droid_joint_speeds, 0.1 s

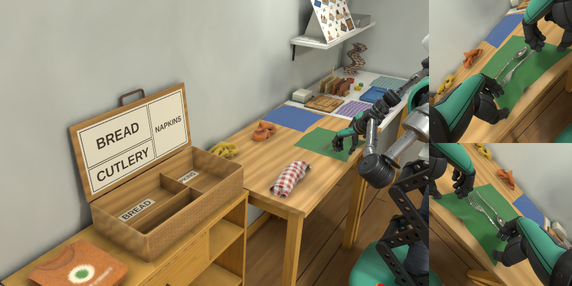R joints 73 64 -101 138 22 -63 77, 368 -126 847, 1 1 -100, 97 25 1, 30, tips 15 25 125, 21 69 125, 4 69 125, -13 72 121, -17 31 71. L joints 30 40 -60 132 12 -83 55, 368 48 841, 0 1 -100, -97 26 0, 31, tips 15 -24 124, 21 -70 125, 4 -70 125, -13 -71 122, -28 -73 109. Torso joints 272. Base. Camera -127 1665 1712, 53 -71 -46, -80 -60 0

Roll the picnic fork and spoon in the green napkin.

[0.00, 0.00, 0.00, 0.00, 0.00, 0.00, 0.00, 0.69, 0.000, 0.000, 0.000, 0.000, 0.000, 0.000, 0.000, 0.000, 0.000, 0.000, 0.000, 0.000, 0.000, 0.000, 0.000, 0.00, 0.00, 0.00, 0.00, 0.00, 0.00, 0.00, 0.67, 0.000, 0.000, 0.000, 0.000, 0.000, 0.000, 0.000, 0.000, 0.000, 0.000, 0.000, 0.000, 0.000, 0.000, 0.000, 0.000, 0.000, 0.000, 0.00]
